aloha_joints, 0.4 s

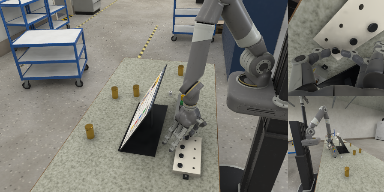R joints -24 30 19 137 -39 20 19, 322 238 36, 0 0 -100, 64 77 0, 27, tips 0 -27 158, 30 117 164, 0 24 160, -30 111 168. Torso joints 857. Base. Camera 232 1167 854, 26 -80 -54, -95 -30 -2
[-0.424, 0.522, 0.332, 2.396, -0.678, 0.344, 0.324, 0.18, 0.000, -0.027, 0.158, 0.030, 0.117, 0.164, 0.000, 0.024, 0.160, -0.030, 0.111, 0.168, 0.857, 0.000, 0.000, 0.000]

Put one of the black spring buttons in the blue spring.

[-0.444, 0.537, 0.311, 2.396, -0.687, 0.324, 0.344, 0.18, 0.000, -0.027, 0.158, 0.030, 0.125, 0.157, 0.000, 0.024, 0.160, -0.030, 0.124, 0.157, 0.857, 0.000, 0.000, 0.000]
